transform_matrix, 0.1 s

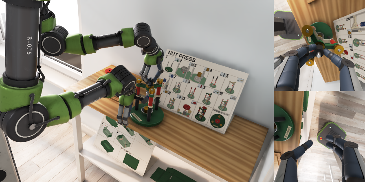R 372 -107 129, 0 0 -100, -74 -67 0, 35, tips 0 -26 145, 12 25 146, -12 25 146. L 555 -8 210, -1 1 -100, 100 -1 -1, 17, tips 0 18 145, 12 -16 146, -12 -16 146. Base. Camera -32 -770 770, 47 69 -55, 85 -52 7
right matrix: 0.669 -0.743 -0.004 0.372 -0.743 -0.669 0.001 -0.107 -0.004 0.002 -1.000 0.129; gripper: 0.035; thumb: 0.000 -0.026 0.145; index: 0.012 0.025 0.146; middle: -0.012 0.025 0.146
left matrix: 0.012 1.000 -0.011 0.555 1.000 -0.012 0.008 -0.008 0.008 -0.011 -1.000 0.210; gripper: 0.017; thumb: 0.000 0.018 0.145; index: 0.012 -0.016 0.146; middle: -0.012 -0.016 0.146
base: 0.000 0.000 0.000

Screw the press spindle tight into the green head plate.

right matrix: 0.669 -0.743 -0.004 0.372 -0.743 -0.669 0.000 -0.107 -0.003 0.002 -1.000 0.129; thumb: 0.000 -0.027 0.145; index: 0.012 0.026 0.146
left matrix: 0.293 0.956 0.005 0.555 0.956 -0.293 0.002 -0.008 0.003 0.004 -1.000 0.211; gripper: 0.002; thumb: 0.000 0.003 0.139; index: 0.012 -0.007 0.142; middle: -0.012 -0.006 0.143
